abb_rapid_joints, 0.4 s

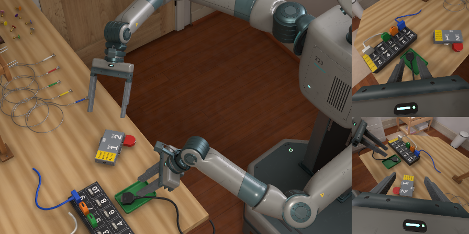R joints 82 74 -78 96 -77 51 -22, 689 -437 186, 56 44 -70, 63 -78 1, 100. L joints 64 -1 -60 81 -141 76 26, 739 -184 92, 48 -41 -77, -65 -76 0, 42. Torso joints 596. Camera 1209 586 1614, -38 -48 -79, -78 63 -1
T_ROB_R: MoveAbsJ [82.0,74.2,-78.1,96.4,-76.8,51.1,-21.8], vmax, fine, tool0;
T_ROB_R: g_MoveTo 99.7;
T_ROB_L: MoveAbsJ [63.7,-0.6,-59.9,80.6,-140.8,76.4,25.5], vmax, fine, tool0;
T_ROB_L: g_MoveTo 41.7;
Set_torso [595.6];

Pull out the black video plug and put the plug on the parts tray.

T_ROB_L: MoveAbsJ [68.8,2.3,-56.5,91.1,-135.9,87.0,29.8], vmax, fine, tool0;
T_ROB_L: g_MoveTo 60.7;
